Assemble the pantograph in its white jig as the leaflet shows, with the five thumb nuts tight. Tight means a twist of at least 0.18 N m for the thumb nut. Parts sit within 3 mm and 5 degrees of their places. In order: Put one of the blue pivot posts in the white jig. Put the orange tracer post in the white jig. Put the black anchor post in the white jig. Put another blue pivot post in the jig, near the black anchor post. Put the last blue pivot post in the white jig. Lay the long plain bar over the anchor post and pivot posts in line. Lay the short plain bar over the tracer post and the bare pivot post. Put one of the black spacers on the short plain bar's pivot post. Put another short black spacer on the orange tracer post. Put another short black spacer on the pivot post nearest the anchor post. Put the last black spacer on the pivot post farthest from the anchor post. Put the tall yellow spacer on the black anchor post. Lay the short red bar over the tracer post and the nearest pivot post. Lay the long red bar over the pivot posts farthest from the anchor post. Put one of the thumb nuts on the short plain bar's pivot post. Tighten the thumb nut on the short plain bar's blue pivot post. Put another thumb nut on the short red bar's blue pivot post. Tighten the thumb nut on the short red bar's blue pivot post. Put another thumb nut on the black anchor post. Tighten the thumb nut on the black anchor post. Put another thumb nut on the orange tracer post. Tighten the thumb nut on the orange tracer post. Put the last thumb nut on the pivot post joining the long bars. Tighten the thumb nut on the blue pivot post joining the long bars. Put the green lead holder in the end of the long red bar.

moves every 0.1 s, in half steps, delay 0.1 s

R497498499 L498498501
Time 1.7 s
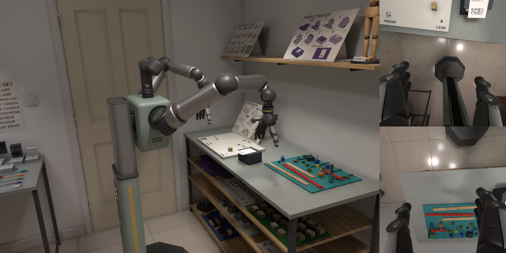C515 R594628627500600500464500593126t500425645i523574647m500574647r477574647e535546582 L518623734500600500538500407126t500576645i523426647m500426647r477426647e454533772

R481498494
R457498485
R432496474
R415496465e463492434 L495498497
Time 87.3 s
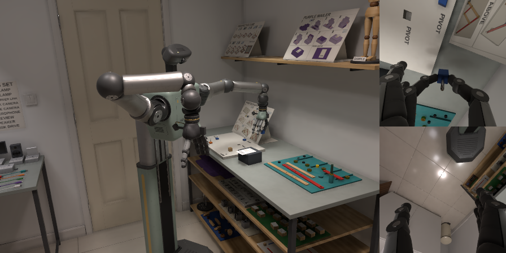C515 R497611535500600499553501585126t500425645i523574647m500574647r477574647e425534526 L625664790500600501581500559016t500518644i523422645m500484646r477423646e557575772

hold
L494498500
L463504510500506500500
L427512520500512500500
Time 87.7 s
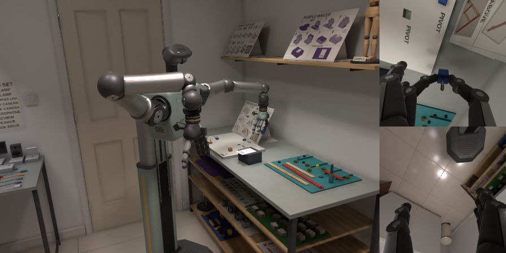C515 R497611535499600500553501585126t500425645i523574647m500574647r477574647e425534526 L623664791499600501582500558016t500518644i523422645m500484646r477423646e555574773

L403518526500516500500
L392522525498518501500
L394526522498520501500e423466528
L394530524499520503500e425474523
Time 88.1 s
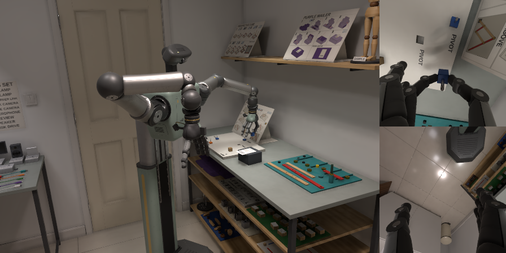C515 R497611535500600499553501585126t500425645i523574647m500574647r477574647e425534526 L602670796499600502589500546016t500518644i523422645m500484646r477423646e537565781

L402534522499518503500e438482516
L412538521498514501500
L439540514498510501500
L467538509
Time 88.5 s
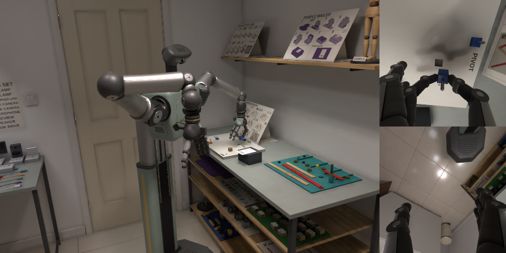C515 R497611535500600500553501585126t500425645i523574647m500574647r477574647e425534526 L584678801498600501593502536016t500518644i523422645m500484646r477423646e527562783

L489524504500502500500
L496506501
hold
hold
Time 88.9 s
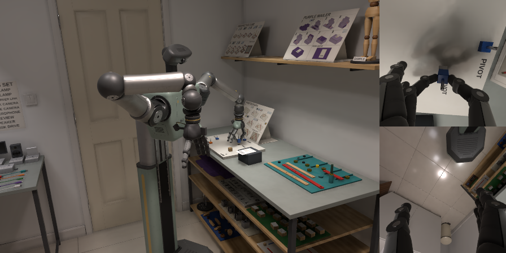C515 R497611535500600500553501585126t500425645i523574647m500574647r477574647e425534526 L583682801498600501594502535016t500518644i523422645m500484646r477423646e527563783

hold
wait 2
L498498501
L496498501
hold
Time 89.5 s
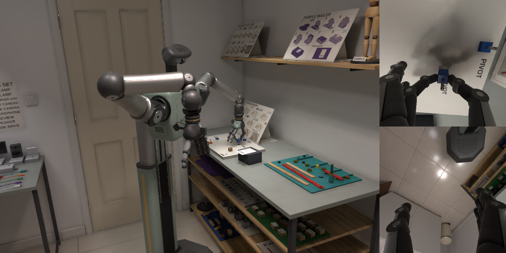C515 R497611535500600500553501585126t500425645i523574647m500574647r477574647e425534526 L582681801498600501593502536016t500518644i523422645m500484646r477423646e527563783

hold
hold
L499506498
L499514498500498500500
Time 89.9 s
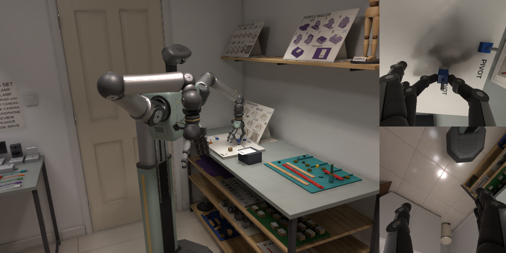C515 R497611535500600500553501585126t500425645i523574647m500574647r477574647e425534526 L582681801498600501593502536016t500518644i523422645m500484646r477423646e527563783

L499516498
L497514499
L497510499
L497506499500500500500
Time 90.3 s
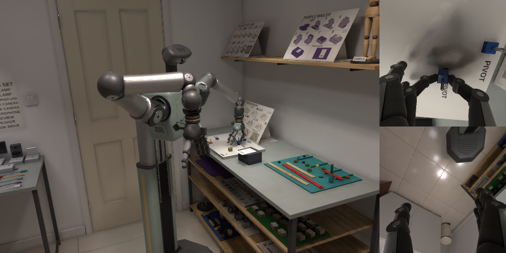C515 R497611535500600499553501585126t500425645i523574647m500574647r477574647e425534526 L583685801498600501593502536016t500518644i523422645m500484646r477423646e529564783

L496504499
L496504501
L498502501
hold
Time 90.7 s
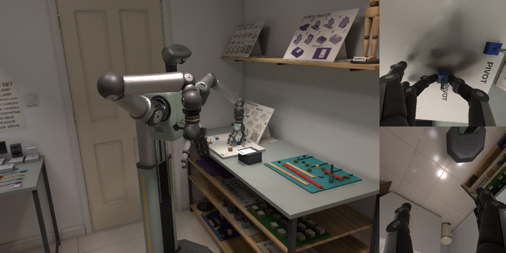C515 R497611535500600500553501585126t500425645i523574647m500574647r477574647e425534526 L582687801497600501593502536016t500518644i523422645m500484646r477423646e530565783

hold
L497504499
L497510499
L497508499
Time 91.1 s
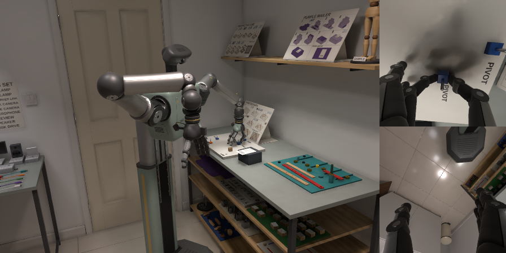C515 R497611535500600500553501585126t500425645i523574647m500574647r477574647e425534526 L583688801498600501593502536016t500518644i523422645m500484646r477423646e531566783

Lt500487495m500521491
Lt500495499m500507498
Lt500501500m500499500
hold
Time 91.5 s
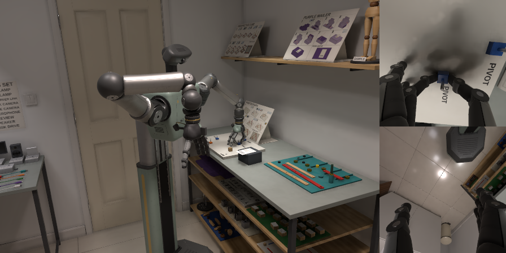C515 R497611535500600499553501585126t500425645i523574647m500574647r477574647e425534526 L582689801497600501593502536018t500519645i523422645m500483646r477423646e531566783

Lt500501500
hold
Lt500501500m500500499
Lt500505500i500498499m500495500r500498499
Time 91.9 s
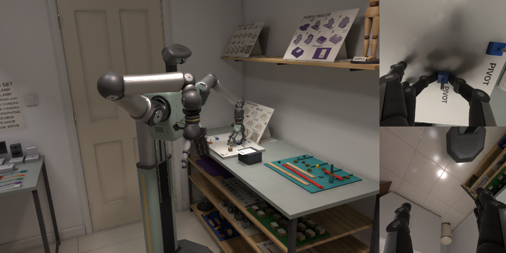C515 R497611535500600499553501585126t500425645i523574647m500574647r477574647e425534526 L582689801497600501593502536021t500520645i523422645m500482646r477423646e531566783

Lt500508500i500487493m500492500r500487493
Lt500507500i500483490r500481489
Lt500503500i500483489m500496500r500481488
Li500487491
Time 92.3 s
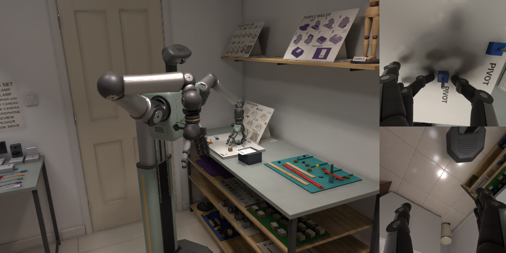C515 R497611535500600499553501585126t500425645i523574647m500574647r477574647e425534526 L582688801497600501593502536034t500527645i523408637m500475646r477406636e531566783

L498494501t500502500i500490493m500498500r500492493
L498478501i500494495
L497458499r500496497
L499434498i500498498e470476504
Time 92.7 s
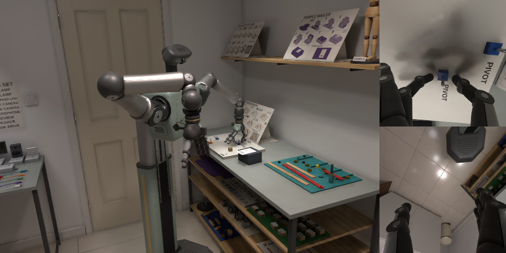C515 R497611535500600499553501585126t500425645i523574647m500574647r477574647e425534526 L582684801497600501593502536038t500528645i523401632m500473646r477399630e529564783

L497418499e465472503
L497426499e473472501
L497442499e483480499
L500468500i500496497
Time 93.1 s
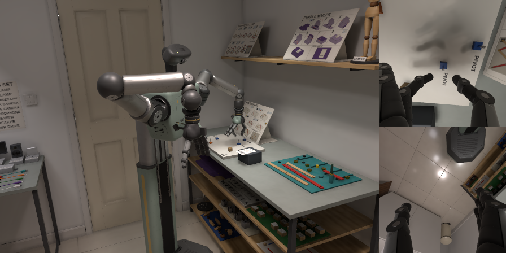C515 R497611535500600500553501585126t500425645i523574647m500574647r477574647e425533526 L582669801498600501593502536038t500529645i523400631m500473646r477398629e523558783

L498490501
Li500498498
hold
hold
hold
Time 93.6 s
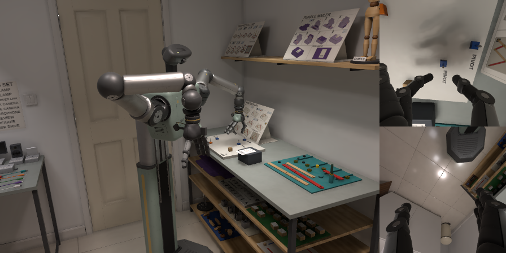C515 R497611535500600499553501585126t500425645i523574647m500574647r477574647e425534526 L582668801497600501593502536038t500529645i523397629m500473646r477398629e522558783

Lt500502501m500498501
Lt500514504m500486504
Lt500527505m500470504
Lt500538501m500461500
Lt500535498m500465497
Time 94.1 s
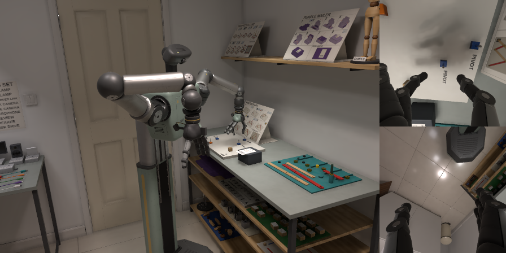C515 R497611535500600499553501585126t500425645i523574647m500574647r477574647e425534526 L582668801497600501593502536072t500544649i523397629m500454651r477398629e522558783

Lt500524496
Lt500514496m500490497
Lt500509497
Lt500505498
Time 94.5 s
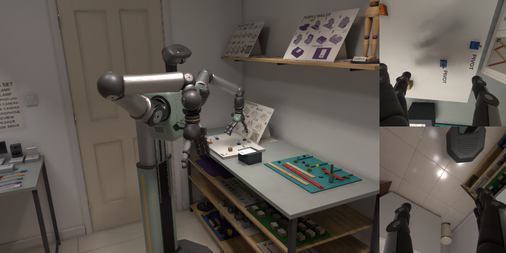C515 R497611535500600500553501585126t500425645i523574647m500574647r477574647e425534526 L582668801497600501593502536126t500573646i523397629m500427647r477398629e522558783

B501499500
B506495500
B514489500
B521483500
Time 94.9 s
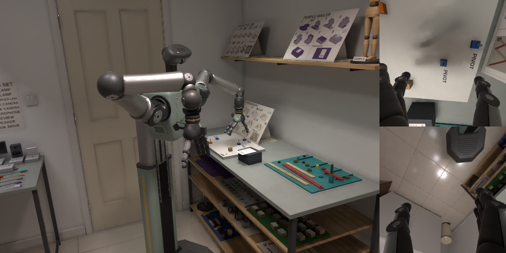C515 R498610533500600499553501585126t500425645i523574647m500574647r477574647e426534523 L583668799498600500593502536126t500576645i523397629m500426646r477398629e523558780

B527478500
B534473500
B540468500
L501498497 B544464500
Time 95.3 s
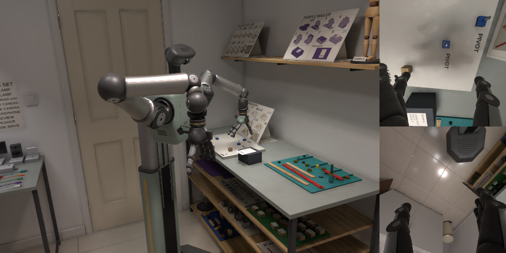C515 R503611517500600499553501585126t500425645i523574647m500574647r477574647e430534511 L588668784498600500593502536126t500576645i523397629m500426646r477398629e527558769

B547462500
B551459500
B553457500
B553456500
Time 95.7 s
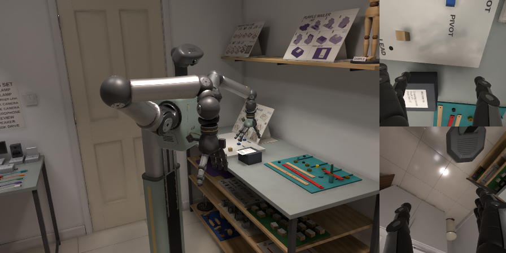C515 R513611488500600499553501585126t500425645i523574647m500574647r477574647e441534480 L599668754497600501593502536126t500576645i523397629m500426646r477398629e539558737

B554456500
B553458500
B552459499
B548461500
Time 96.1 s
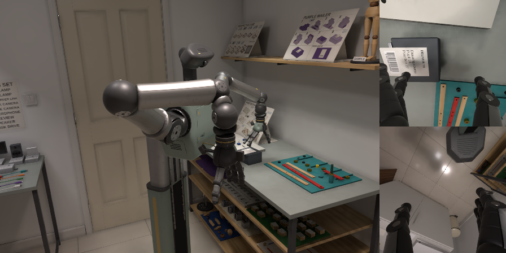C515 R522611463500600500553501585126t500425645i523574647m500574647r477574647e449534458 L608668729497600501593502536126t500576645i523397629m500426646r477398629e546558715

B545464500
B541467500
B535471500
B529476500
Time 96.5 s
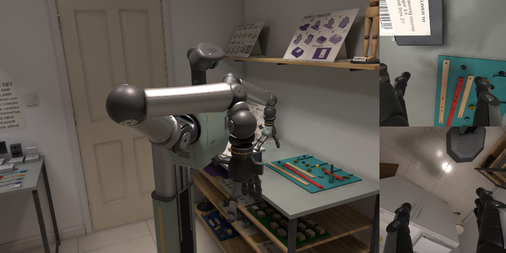C515 R531611437500600500553500585126t500425645i523574647m500574647r477574647e458534430 L616668704497600501593502536126t500576645i523397629m500426646r477398629e556558687

R496496506 B524481500
B517487500
B509492500
hold
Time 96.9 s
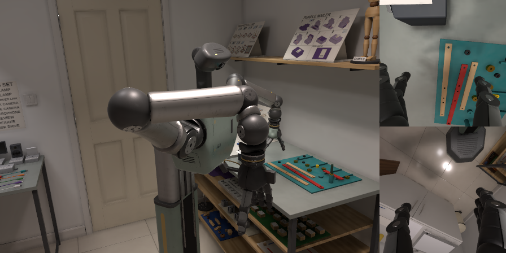C515 R534611428500600500553500585126t500425645i523574647m500574647r477574647e461534421 L620668695497600501593502536126t500576645i523397629m500426646r477398629e559558678

hold
hold
hold
hold
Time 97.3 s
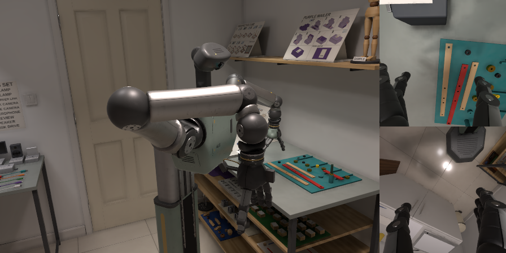C515 R534610429500600499553501585126t500425645i523574647m500574647r477574647e461534420 L619668695498600500593502536126t500576645i523397629m500426646r477398629e559558677

hold
hold
hold
hold
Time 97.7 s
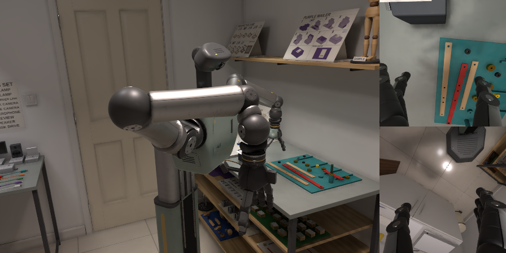C515 R534611428500600500553501585126t500425645i523574647m500574647r477574647e462533420 L620668695497600501593502536126t500576645i523397629m500426646r477398629e560558677

hold
L501500496500484500500t500497500m500503500
L503500491500470500500t500493500m500507500
L503500491500464500500t500490500m500510500
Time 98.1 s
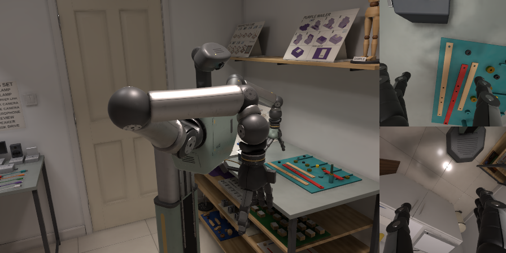C515 R534611429500600500553501585126t500425645i523574647m500574647r477574647e462534420 L620668694497600500589502546126t500573645i523397629m500429647r477398629e560559677

L503502491500464500500t500489500m500511500
L501502491500462500500t500490500m500511500
L501502491500462500500t500492500m500511500
L503500491498464501500t500494500m500511500
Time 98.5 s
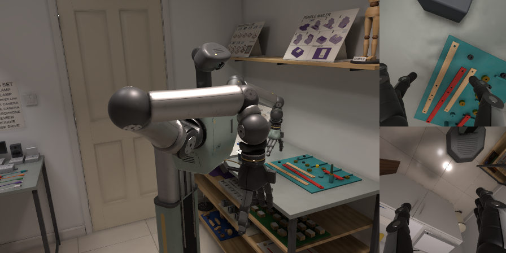C515 R534611429500600499553501585126t500425645i523574647m500574647r477574647e462534420 L621669692497600500572502569101t500561645i523397629m500443647r477398629e560560678

L503500491498464501500t500494500m500511500e497514503
L503502491500464500500t500494499m500511498e497516503
L503502491500464500500t500493499m500512493
L503502491500464500500t500492499m500512489
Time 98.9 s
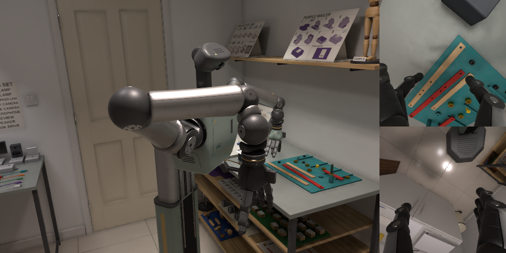C515 R534611429500600499553501585126t500425645i523574647m500574647r477574647e462534420 L622670690498600498550503586080t500555645i523397629m500457645r477398629e560563678

L501502491500464500500t500491500m500511486
L501502491500464500500t500491497m500510490
L501502491500464500500t500490494m500510494
L501502491498464501500t500490491m500505498
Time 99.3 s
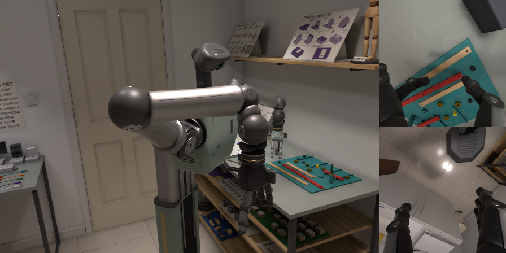C515 R534611429500600500553501585126t500425645i523574647m500574647r477574647e462534420 L623671688498600498525502597057t500545643i523397629m500470631r477398629e560565679

L503502491497464499500t500490488m500503499
L503502491499464498500t500491489m500504500e494514502
L501502491500464500500t500491492e497516503
L501502491500464500500t500492496e497516503
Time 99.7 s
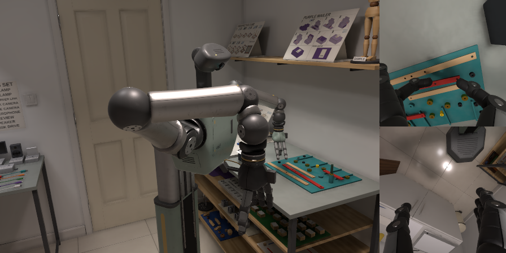C515 R534611429500600500553501585126t500425645i523574647m500574647r477574647e462533420 L624672686499600497498503600040t500532630i523397629m500475631r477398629e559568679

L504502492500464500500t500493499e502506499
L503504491500464500500t500503503i500501501m500505498r500501501
L503500489500464500500t500497501i500499500m500500499r500500499
L501500491499464498500m500499500
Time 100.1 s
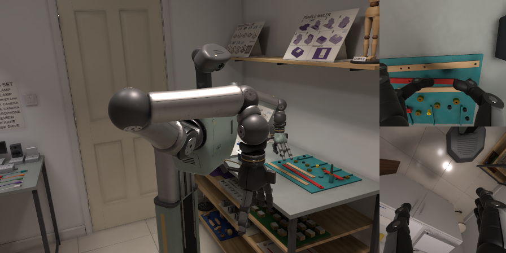C515 R534611429500600499553501585126t500425645i523574647m500574647r477574647e462534420 L626673684500600497474503597033t500529630i523398629m500478630r477398630e559569679

L501504491497464499500r500499499
L501504491498464501500
L503504491500464500500e497514503
L503502491500464500500e495516504
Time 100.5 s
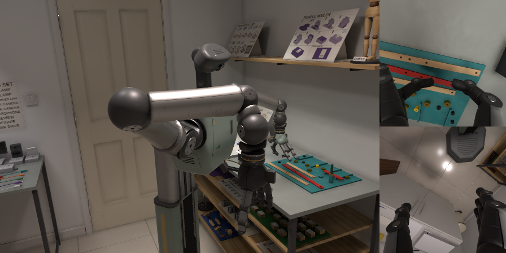C515 R534611429500600499553501585126t500425645i523574647m500574647r477574647e462534420 L627674682502600497446504584032t500526629i523398630m500476630r477397628e559572679

L503504491499464498500
L501504491499464498500
L501504491500464500500
L503504491500464500500
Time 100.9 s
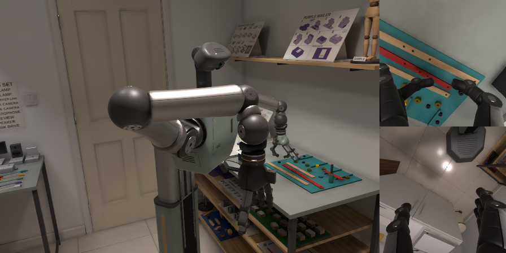C515 R534611429500600500553501585126t500425645i523574647m500574647r477574647e462533420 L628675681503600497428504569032t500525629i523398630m500476630r477397629e558573680

L505504490500462500500
L503504491499464498500
L501506491499464498500e496512501
L501506491500464500500e500518500
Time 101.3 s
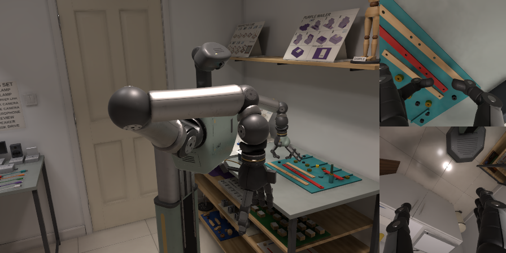C515 R534611429500600500553501585126t500425645i523574647m500574647r477574647e462533420 L629676679504600498411505546032t500525629i523398630m500476630r477397629e559575679

L503504491500464500500e504514499
L503504491499464498500
L503506491499464498500
L501510489500464500500
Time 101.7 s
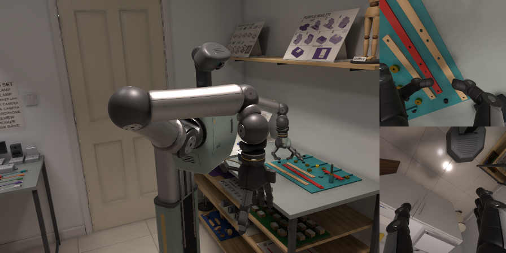C515 R534611429500600500553501585126t500425645i523574647m500574647r477574647e462533420 L630678677505600499402505517032t500525629i523398630m500476630r477397629e559578679

L503508491500464500500
L503508491502464499500
L503510491501464497500
L503512491499464498500e504516499
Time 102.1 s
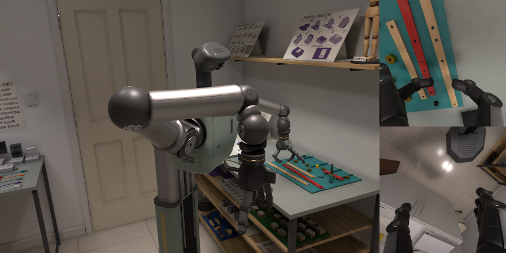C515 R534611429500600500553501585126t500425645i523574647m500574647r477574647e462533420 L631680675506600502400506493032t500525629i523398630m500476630r477397629e560579679

L501514491500466500500
L501516491500468500500
L502520493500474500500
L501524496500484500500
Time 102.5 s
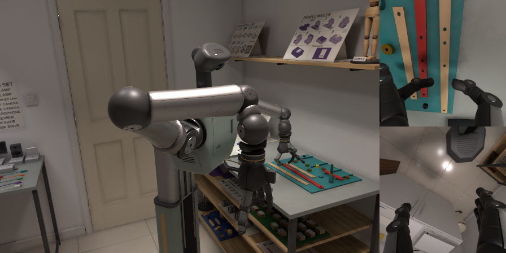C515 R534611429500600499553501585126t500425645i523574647m500574647r477574647e462534420 L632685673505600503406506466032t500525629i523398630m500476630r477397629e562582679

L499526498499492498500
L496516499
hold
L497498499
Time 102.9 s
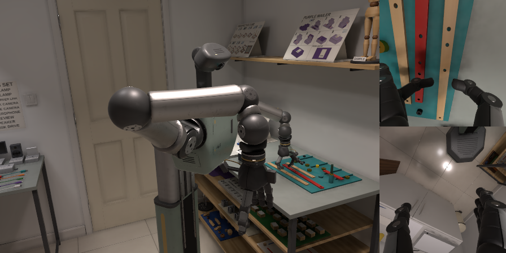C515 R534611429500600499553501585126t500425645i523574647m500574647r477574647e462534420 L632689673506600503407506463032t500525629i523398630m500476630r477397629e563582678

hold
hold
hold
L500514500
L501528502502498499500
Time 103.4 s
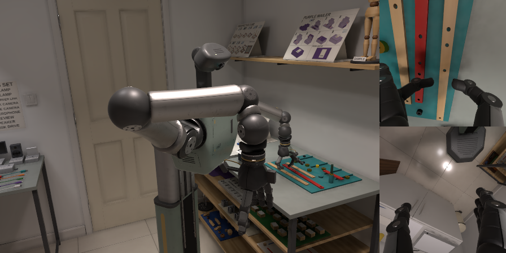C515 R534611429500600500553501585126t500425645i523574647m500574647r477574647e462534420 L632690673506600503407507463032t500525629i523398630m500476630r477397629e564582678

L501532502
L500526500
L497514499
L497504499
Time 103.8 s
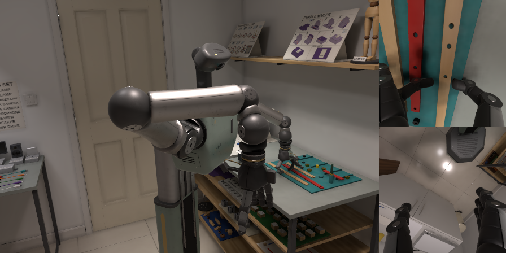C515 R534611429500600500553501585126t500425645i523574647m500574647r477574647e462534420 L633696673506600504408507462031t500525629i523398630m500476630r477397629e567583677

hold
hold
Lt500499500m500501500
Lt500496500m500505500
Lt500492500m500508500
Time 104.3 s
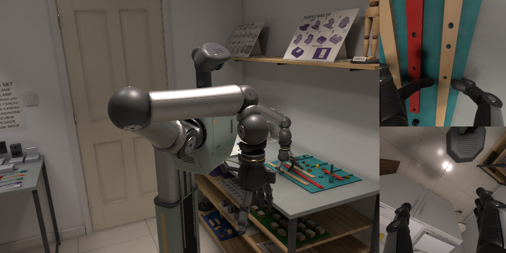C515 R534611429500600500553501585126t500425645i523574647m500574647r477574647e462534420 L633696673506600504408507462030t500525629i523398630m500477630r477397629e567583677

Lt500489500m500511500
Lt500490500m500507500
Lt500504500m500505500
Lt500501498i500501500m500504497r500502501
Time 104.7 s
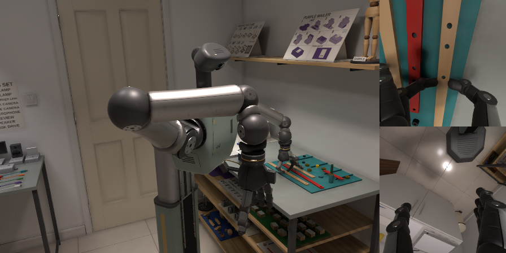C515 R534611428500600500553501585126t500425645i523574647m500574647r477574647e462534420 L632696673506600504408507462017t500518630i523398630m500484631r477397629e567583677

Li500502502m500506496r500505504
L496498501t500497498i500503502m500506497r500506505
L496488501i500502501m500504499r500504503
L496474499i500501501r500504503e484506503
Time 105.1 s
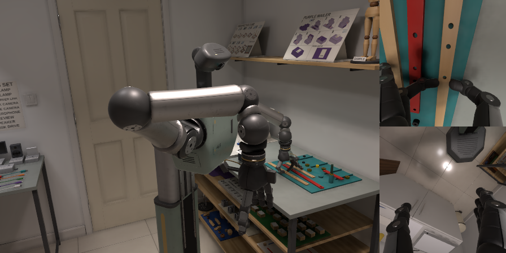C515 R534611429500600499553501585126t500425645i523574647m500574647r477574647e462534420 L633695673506600504408507462016t500520628i523402633m500486630r477402633e567583678

L497450499t500496499i500505504m500505499r500504503
L497430499t500495498i500506505m500506497r500504503
L498420501i500504503m500507497r500504503
L498418501t500494498i500503502m500509496r500505503
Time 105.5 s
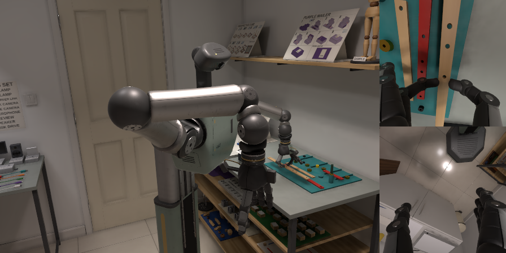C515 R534611429500600499553501585126t500425645i523574647m500574647r477574647e462534420 L632684673506600504408507462016t500519629i523406636m500486631r477406636e562583679

L497432499t500493497m500510495r500505504e491472503
L497450499i500503502m500511495r500505503e499468503
L497474499t500492496i500504503m500512494r500505503e505480503
Li500505503m500513493r500506503
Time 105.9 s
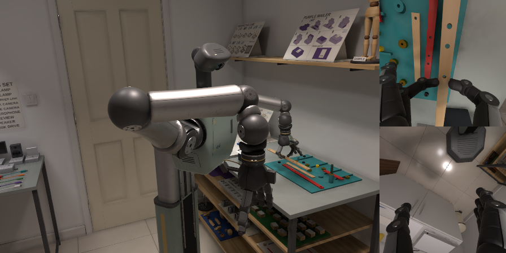C515 R534611428500600499553501585126t500425645i523574647m500574647r477574647e462534420 L632671673506600504408507462016t500519629i523409639m500486631r477413640e560577679

L500496500t500491495r500506503
Lm500514492r500506503
Li500504502r500505503
L497498499i500505503r500504502 B497502500
